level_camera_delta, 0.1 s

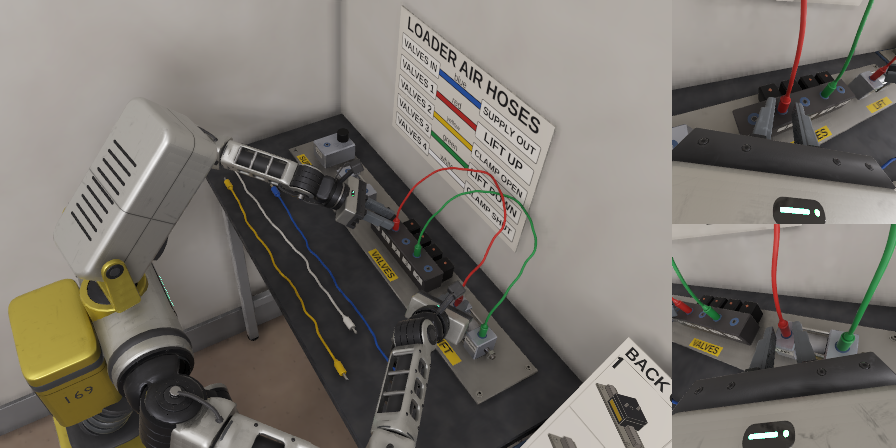R 234 996 721, 50 49 71, 82 1 -58, 24. L 112 998 956, 87 49 -8, -9 0 -100, 24. Base. Camera 1947, 0 73 69, 100 1 0

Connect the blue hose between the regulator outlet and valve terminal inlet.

R484477474494497500500 L466477510503502505500 B500500500
